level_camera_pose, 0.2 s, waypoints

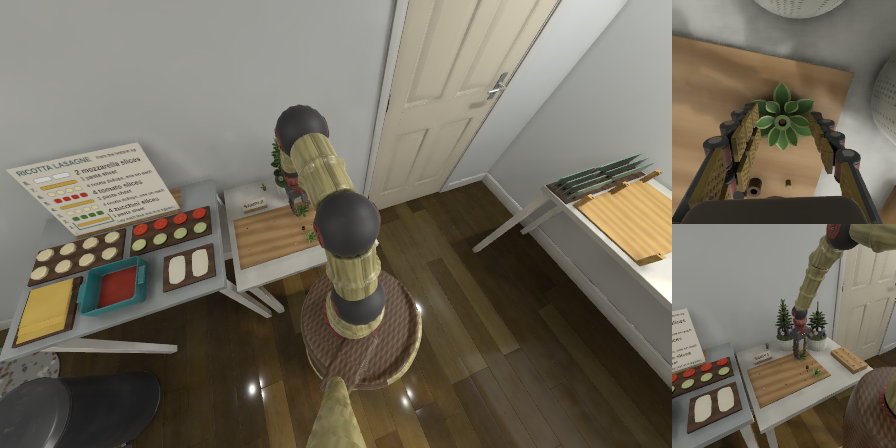R -171 920 636, 0 100 0, 83 0 55, 53. Base. Camera 959, 0 86 51, 100 0 0
R457730409500600500583500555053 B500500500

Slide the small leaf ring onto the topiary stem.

R457730409500600500583500555047
